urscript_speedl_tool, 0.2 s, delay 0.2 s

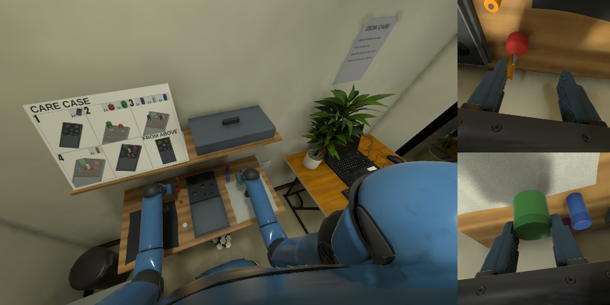R 76 822 498, -12 87 49, -97 0 -25, 41. L -340 807 413, -10 87 49, -98 0 -20, 62. Base. Camera 905, 0 76 65, 100 0 0

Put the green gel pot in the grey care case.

speedl(in_tool([-0.044, 0.226, 0.029, -0.16, 0.00, -0.30]), a=5) # right
rq_move(171) # right
speedl(in_tool([0.000, 0.000, 0.000, 0.00, 0.00, 0.00]), a=5) # left
rq_move(87) # left
set_base([0.000, 0.000, 0.00])
